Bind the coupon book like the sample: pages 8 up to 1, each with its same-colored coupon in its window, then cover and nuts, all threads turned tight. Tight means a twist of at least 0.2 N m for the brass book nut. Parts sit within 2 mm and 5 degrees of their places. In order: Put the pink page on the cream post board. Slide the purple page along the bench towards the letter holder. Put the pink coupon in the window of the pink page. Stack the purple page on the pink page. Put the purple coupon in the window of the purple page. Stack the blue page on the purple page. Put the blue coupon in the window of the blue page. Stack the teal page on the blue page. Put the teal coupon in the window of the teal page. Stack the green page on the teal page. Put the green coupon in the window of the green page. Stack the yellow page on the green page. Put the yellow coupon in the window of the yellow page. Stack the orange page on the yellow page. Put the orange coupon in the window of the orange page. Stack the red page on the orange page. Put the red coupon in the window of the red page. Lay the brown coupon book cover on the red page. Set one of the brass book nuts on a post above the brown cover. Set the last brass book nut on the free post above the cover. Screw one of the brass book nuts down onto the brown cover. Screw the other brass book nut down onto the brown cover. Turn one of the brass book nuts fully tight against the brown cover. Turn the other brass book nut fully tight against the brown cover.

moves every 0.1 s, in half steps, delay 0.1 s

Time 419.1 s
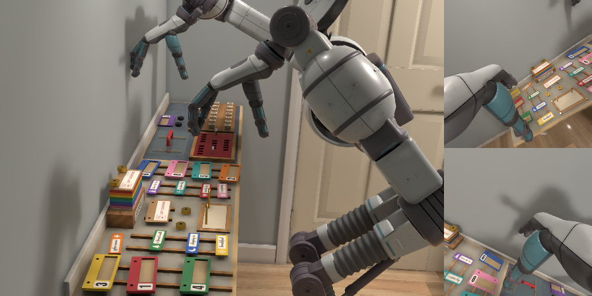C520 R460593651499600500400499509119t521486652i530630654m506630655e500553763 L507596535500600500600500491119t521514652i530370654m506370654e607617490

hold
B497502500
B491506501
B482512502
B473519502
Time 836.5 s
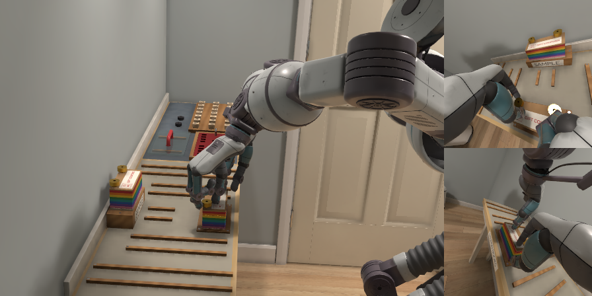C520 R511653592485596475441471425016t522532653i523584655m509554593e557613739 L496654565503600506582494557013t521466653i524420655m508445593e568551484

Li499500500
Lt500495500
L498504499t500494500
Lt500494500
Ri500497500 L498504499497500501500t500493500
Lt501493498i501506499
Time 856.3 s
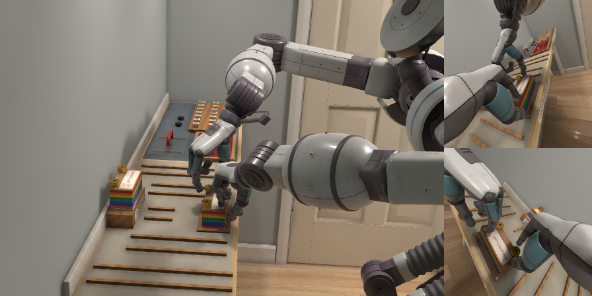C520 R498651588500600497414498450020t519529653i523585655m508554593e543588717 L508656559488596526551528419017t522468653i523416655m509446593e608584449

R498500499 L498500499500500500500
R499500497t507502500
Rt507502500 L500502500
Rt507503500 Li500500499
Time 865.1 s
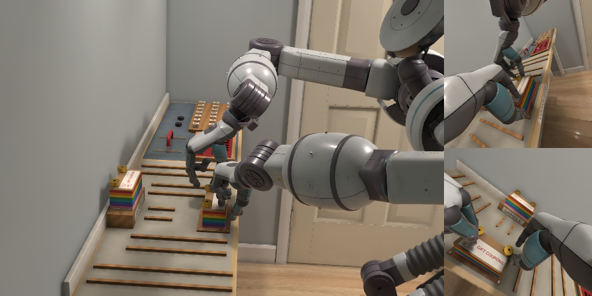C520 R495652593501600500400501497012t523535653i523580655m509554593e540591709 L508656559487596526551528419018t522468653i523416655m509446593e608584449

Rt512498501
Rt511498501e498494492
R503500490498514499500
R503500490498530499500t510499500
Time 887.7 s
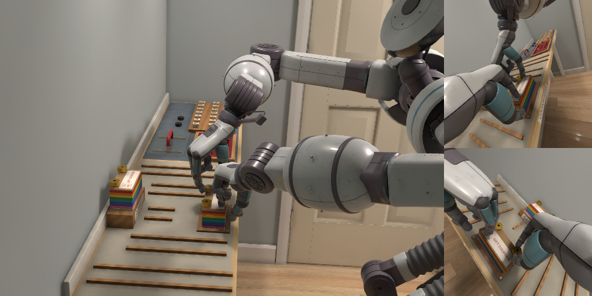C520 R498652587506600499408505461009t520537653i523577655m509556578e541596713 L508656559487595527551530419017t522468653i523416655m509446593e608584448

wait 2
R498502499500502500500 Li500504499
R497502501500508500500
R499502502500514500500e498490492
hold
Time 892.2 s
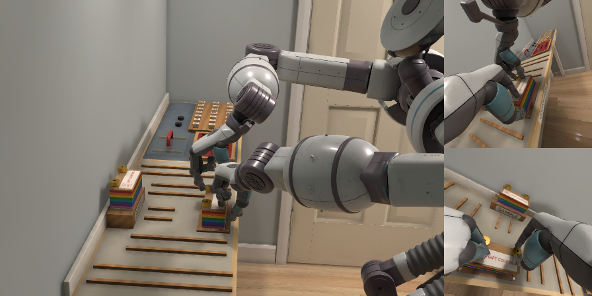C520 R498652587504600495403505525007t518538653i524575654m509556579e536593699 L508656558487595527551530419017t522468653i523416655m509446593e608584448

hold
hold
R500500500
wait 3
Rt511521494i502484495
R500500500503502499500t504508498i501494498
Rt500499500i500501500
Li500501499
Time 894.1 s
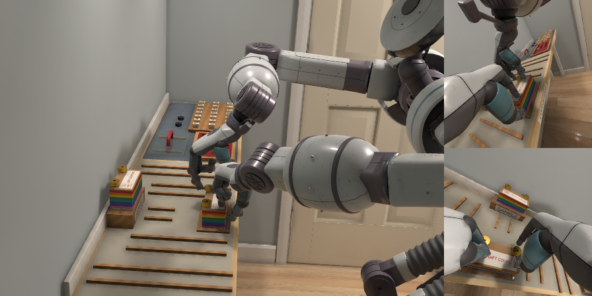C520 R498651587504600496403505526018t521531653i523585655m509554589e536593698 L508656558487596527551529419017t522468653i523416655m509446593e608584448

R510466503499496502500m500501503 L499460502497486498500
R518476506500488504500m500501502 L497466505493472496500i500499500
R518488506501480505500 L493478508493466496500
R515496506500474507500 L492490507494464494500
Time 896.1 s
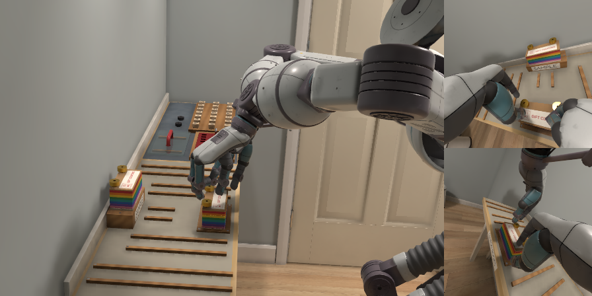C520 R511653592485596476440472425016t521532653i523584655m508554593e556601739 L497647564502600506584495554018t522468653i523415655m509446593e572554478

L494526503e478506517
R498510499 L495532501
Ri500498500 L496530500
Ri500498500 L498520499
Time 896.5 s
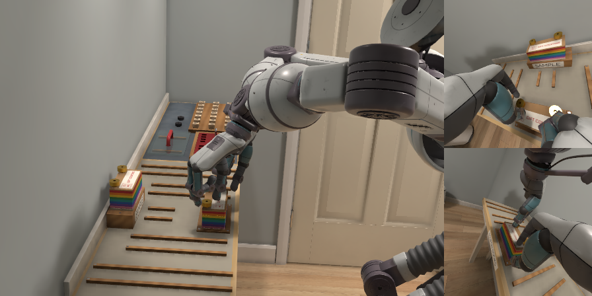C520 R511654592485596475440471425017t521532653i523585655m508555593e556602739 L496653565503600506582495557018t522468653i523415655m509446593e568556481

R500510500i500498500
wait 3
Ri500497500
Lt500499500i500501500
L497500501t499496500i500504500
Ri500497499
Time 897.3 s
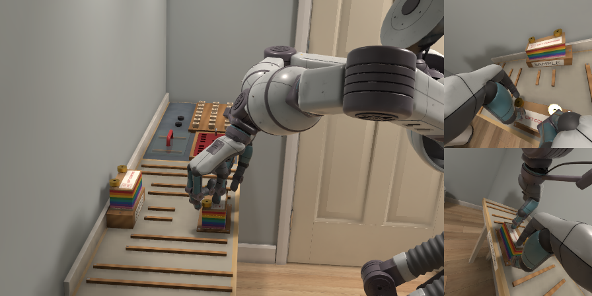C520 R511653592485596475440471425017t521532653i522585655m508555593e556602739 L496654565503600506582495557017t522468653i523416655m509446593e568556481

Lt500496500i501505500
Ri500496499 Lt500496500i500505500
Li500505500
Lt500501500i500505500
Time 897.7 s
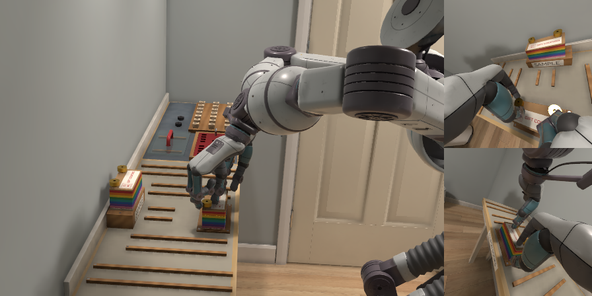C520 R511654592485596475440471425017t521532653i523585655m508555593e556602739 L496654565503600506582495557010t521464653i523421655m509446593e568556481

Lt501496499i501505499
Lt501486496i502514495m500500497
L500502500t503476493i504522492m500501496
Ri500496500 Lt503475492i504523491
Lt502475492i504524491m500500496
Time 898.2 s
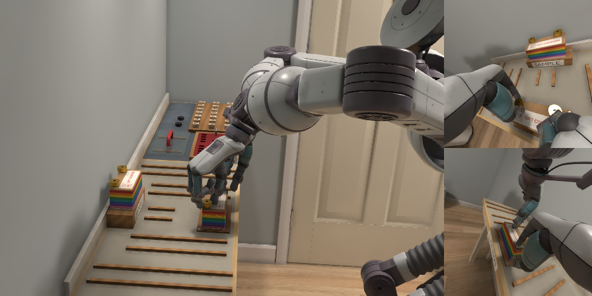C520 R511654592485596475440471425017t521532653i523584655m508555593e556602739 L496654565502600506582495557007t521462653i524424655m509446590e568556481

Lm500500496
Ri500495499 Lm500500496
Lm500500496
hold
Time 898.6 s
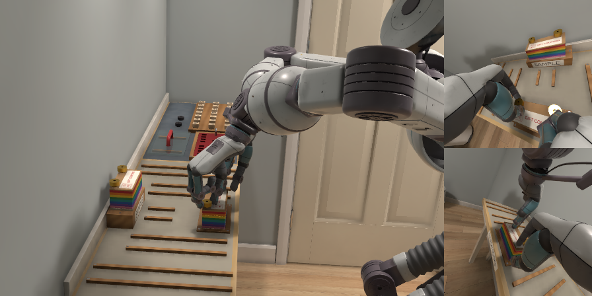C520 R511653592485596475440471425017t521532653i523584655m508555593e556602739 L496654565502600506582495557007t521462653i524424654m509446585e568556481

L500500500m500500496
hold
Lm500499497
L499500502
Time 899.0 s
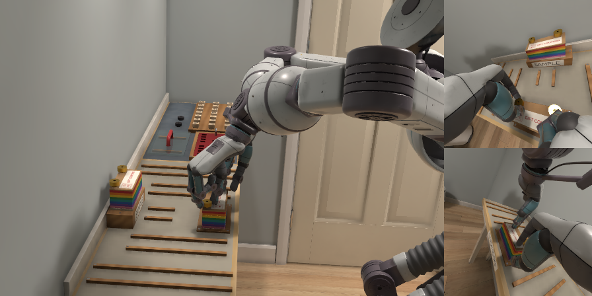C520 R511653592485596475440471425017t521532653i523584655m508555593e556602739 L496654565502600506582495557007t521462653i524424654m509446581e568556481

hold
L500500500500504500500m500499498
L500500500500514500500
L499500502500516500500
hold
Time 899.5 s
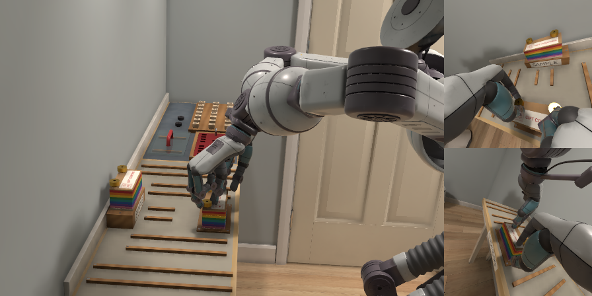C520 R511653592485596475440471425016t521532653i523584655m508555593e556602739 L496654565503600505585495552008t522462653i524424655m509444578e568556480

L500500500501504498500
hold
hold
hold
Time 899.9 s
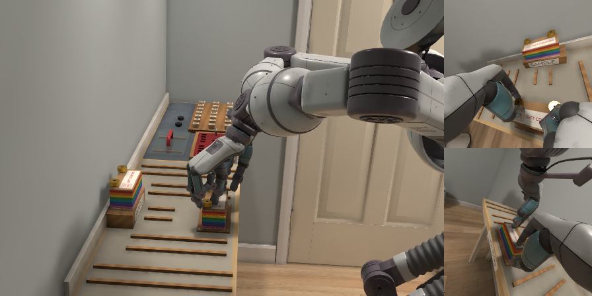C520 R511653592485596475440471425016t521532653i523584655m508555593e556602739 L496654565503600506586494550008t522462653i524424655m509444578e569556479

L499500502500514500500
L499500502500524500500
L500498500502518501500
L500500500502508501500
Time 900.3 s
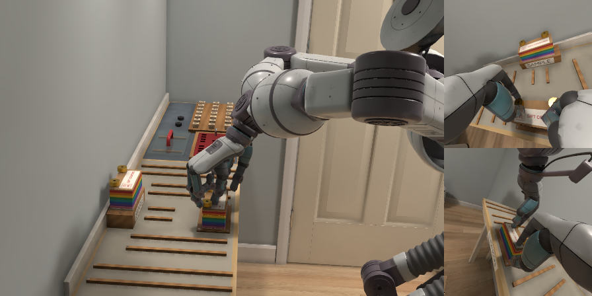C520 R511653592485596475440471425016t521532653i523583655m508555593e556602739 L496654565504600505592495540008t522462653i524423655m509444578e571557477

Ri500496499
hold
hold
Ri500497499 L497500501500514500500
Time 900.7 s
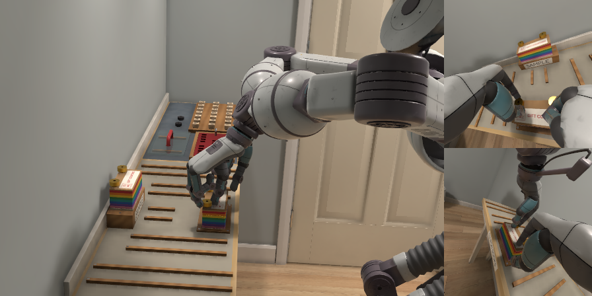C520 R511653592485596475440471425016t521532653i523583655m508555593e556602739 L496654565503600505592495539008t522462653i524424655m509444578e572558477

L497500501500526500500
L500498500500520500500
hold
Ri500497500
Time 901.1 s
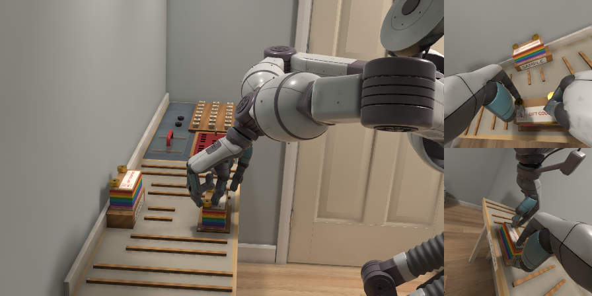C520 R511654592485596475440471425016t521532653i523583654m508555593e556602739 L496654565504600504596495527008t523462653i524424655m509444578e574558474

hold
hold
L498500499501514498500
L497500501501524498500
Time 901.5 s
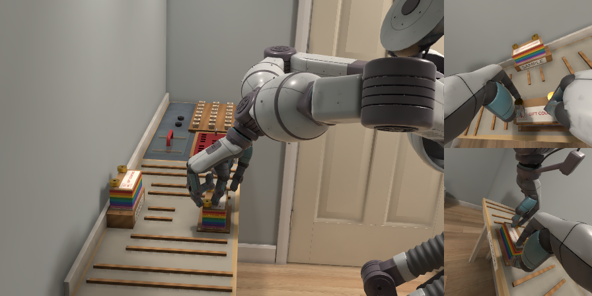C520 R511653592485596475440471425016t521532653i523584655m508555593e556602739 L496654565504600504596495526008t522462653i524424655m509444578e574559474

L500500500500518500500
L500500500
Ri500497500
hold
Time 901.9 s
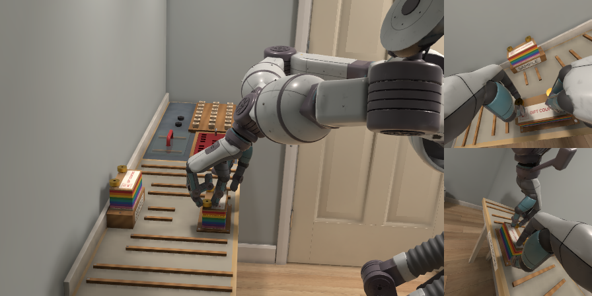C520 R511653592485596475440471425016t521532653i523584655m508555593e556602739 L496654565505600504599495516008t522462653i524424655m509444578e576560472

hold
L500500500501516498500
L498500499501526498500e516518481
L498500499502520501500
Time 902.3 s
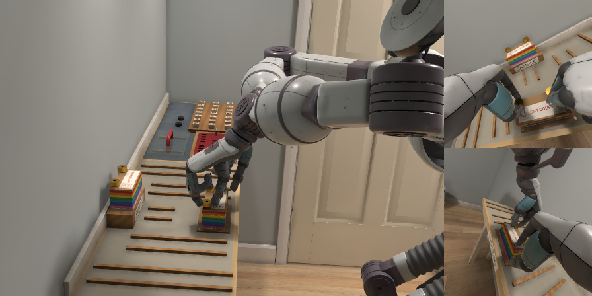C520 R511653592485596475440471425016t521532653i523584655m508555593e556602739 L496654565505600504600494507008t523462653i524424655m509444578e578561470

L500500500
Lt499475492
hold
hold
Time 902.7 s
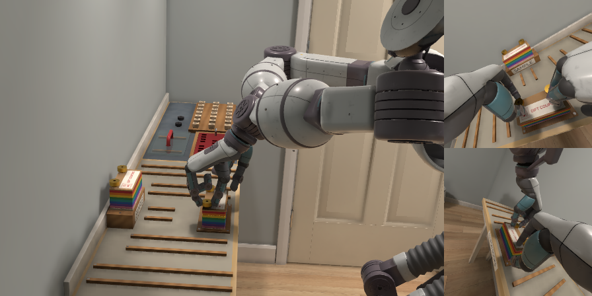C520 R511653592485596475440471425016t521532653i523584655m508555593e556602739 L496654565505600504600495503008t522462653i524423655m509444578e579562469

L498500499498514499500
L497500501498526499500
Ri500498500 L498500499501518498500
hold
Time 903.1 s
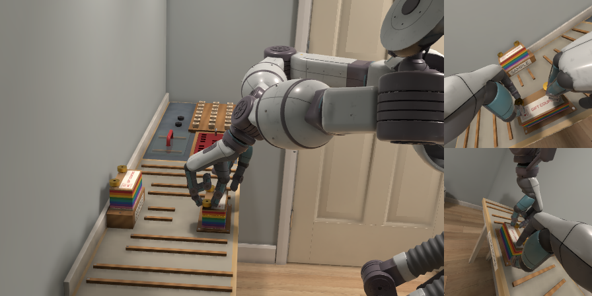C520 R511653592485596475440471425016t521532653i523584655m508555593e556602739 L496654565506600502600495493008t522462653i524423655m509444578e580562468

L500500500
Ri500498499 L500500500500502500500
hold
hold
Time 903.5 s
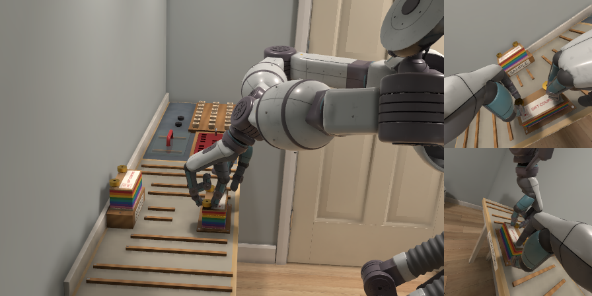C520 R511654592485596475440471425017t521532653i523584655m508555593e556602739 L496654565506600503599495491008t522462653i524423655m509444578e580563468

hold
L499500502500514500500
L499500502500526500500
L498500499500520500500
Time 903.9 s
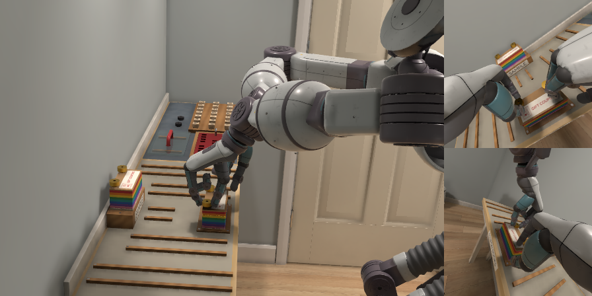C520 R511654592485596475440471425017t521532653i523584654m508555593e556602739 L496654565506600502599495485008t521462653i524423655m509444578e581563467

Ri500497500
hold
hold
L499500502501514498500
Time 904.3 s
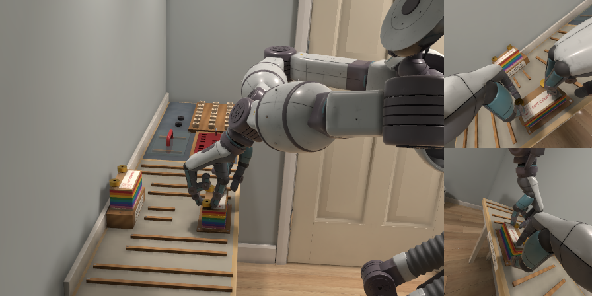C520 R511653592485596475440471425017t521532653i523584655m508555593e556602739 L496654565506600502598495479008t522462653i524423655m509444578e582563467

L499500502501526498500
hold
L500500500500506500500
hold
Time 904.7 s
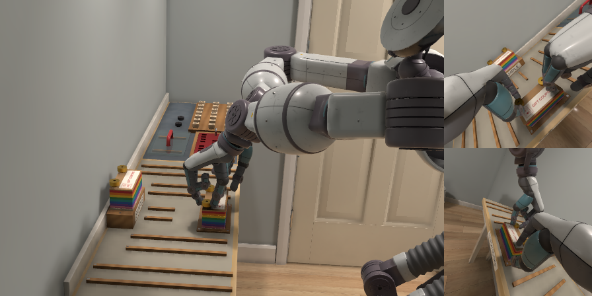C520 R511653592485596475440471425016t521532653i523584655m508555593e556602739 L496654565506600501595495468008t521462653i524423655m509444578e582564466

hold
L500500500501514498500
L500500500501526498500
Ri500498500 L500500500500520500500
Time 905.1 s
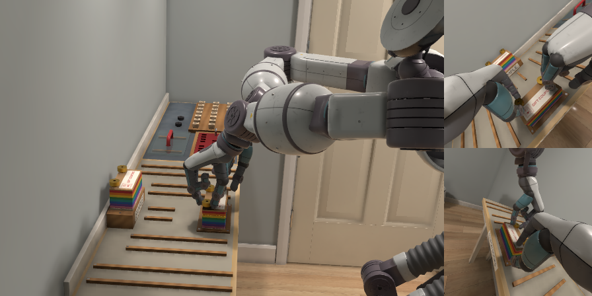C520 R511653592485596475440471425016t521532653i523584655m508555593e556602739 L496654565507600501591494459008t521462653i524423655m509444578e583564465

hold
hold
hold
L499500502501514498500
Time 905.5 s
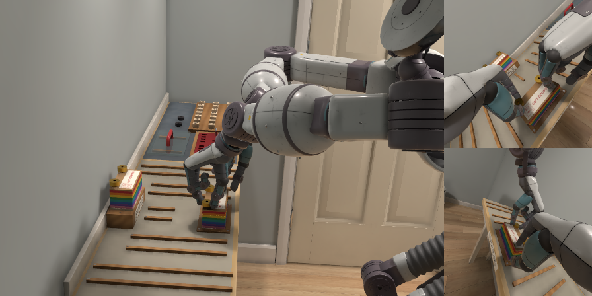C520 R511653592485596475440471425016t521532653i523584655m508555593e556602739 L496654565506600501590495457008t521461653i524423655m509444578e583564465

L499500502501526498500
L499500502500520500500
L500500500500508500500
hold
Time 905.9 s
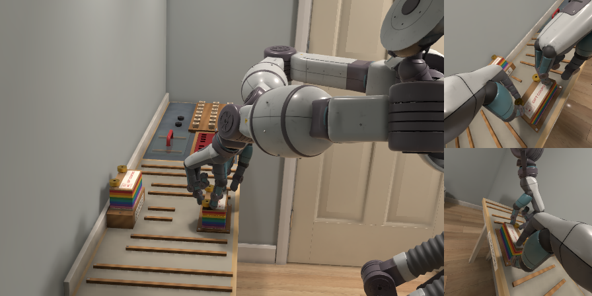C520 R511653592485596475440471425016t521532653i523584655m508555593e556602739 L496654565506600500584495446008t521462653i524423655m509444578e584565465

hold
Lt500482494i503519494
Lt500494498i501506498
Lt500501500i500499500
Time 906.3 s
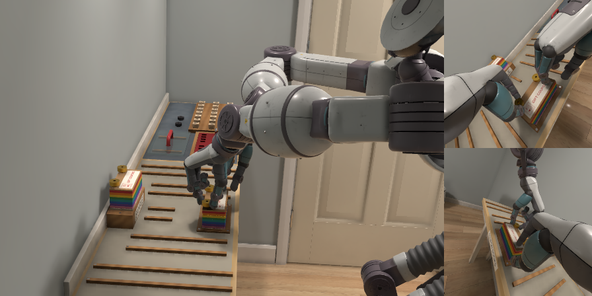C520 R511653592485596475440471425016t521532653i523584655m508555593e556602739 L496654565506600500584495446009t521462653i523422655m509444578e584565465

hold
Lt500501500
L500500500500498500500
L500500500500486500500t500502500i500499500
L498502499500472500500t500505500i499495500m500500502e496502502
L498502499500452500500t500504500i499494499m500502508e491508504
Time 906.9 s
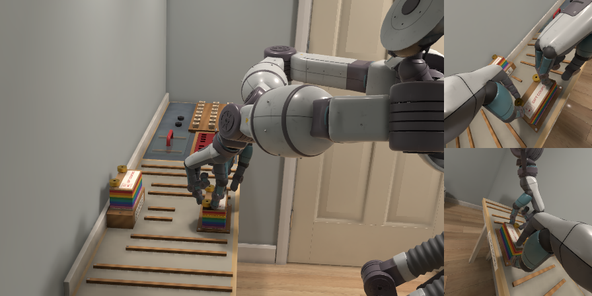C520 R511653592485596475440471425016t521532653i523584655m508555593e556602739 L496654565506600500586495449012t521464653i523421655m509444578e584565465

L499502497500436500500i499496500m500502509
L500500500500428500500i500499500m500502509
L498498499497424501500m500502505e461480535
Ri500499500 L498500499497422501500m500501504
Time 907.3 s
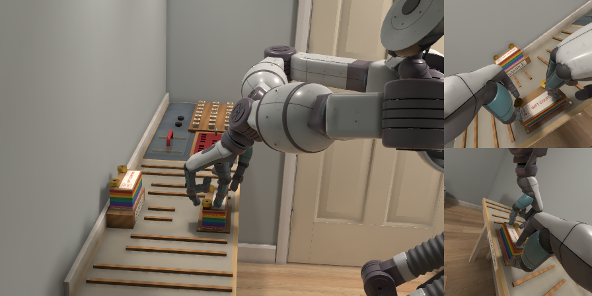C520 R511653592485596475440471425016t521532653i523584655m508555593e556602739 L496654565506600504600494497017t521468653i523415655m509447588e578563469

L500502500499426502500m500500503
L501502498497438501500e456482544
L500500500498452499500m500499502e464494534
R498510499i500498499 L498500499498468499500m500499501
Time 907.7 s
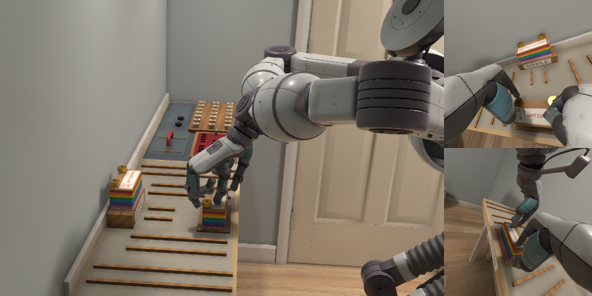C520 R511653592485596475440471425017t521532653i523584655m508555593e556602739 L496654565503600506591495542016t521468653i523416655m509447591e571560476

L498502499498480499500m500498501
L500502500
hold
hold
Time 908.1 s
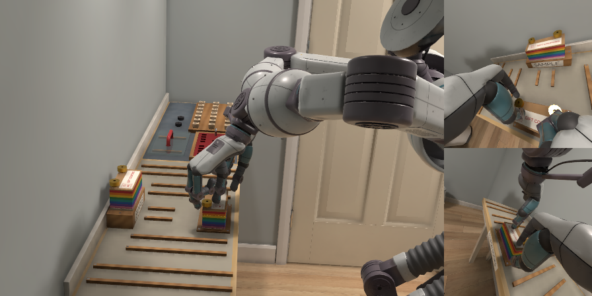C520 R511654592485596475440471425017t521532653i523584654m508555593e556602739 L496654565502600507582494557017t521468653i523416655m509445592e568559479

Ri500498500
hold
hold
hold
hold
Ri500497500
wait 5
Lt501499500i500502500
Lt501495500i501505500
L498502499498500499500
Lt500496500i500505500
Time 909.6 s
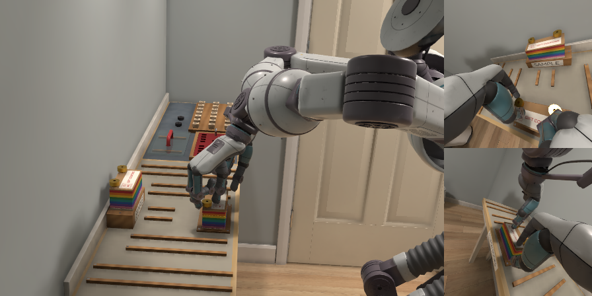C520 R511653592485596475440471425017t521532653i523584655m508555593e556602739 L496654565502600506582494557013t521466653i523419655m509445593e568559480

Lt499500500i500505500
Ri500497500 Lt501493498i501508498m500500499
Lt502483495i503517494m500501496
L499502502500508500500t503475492i504524491
L499500502502518501500m500500496
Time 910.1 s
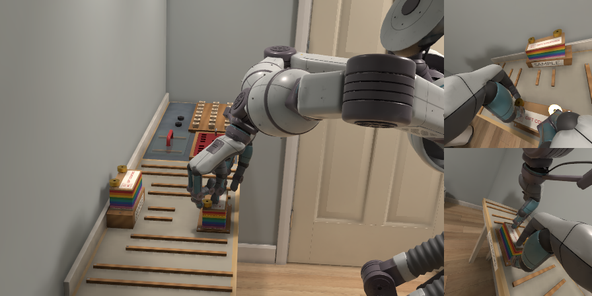C520 R511653592485596475440471425016t521532653i523584655m508555593e556602739 L496654565503600506583495556009t521463653i524422654m509446590e568559480

L498500499502522501500t503476493m500500496
L498500499500522500500m500500496
Ri500498500 L500500500500514500500m500500496e511510485
hold
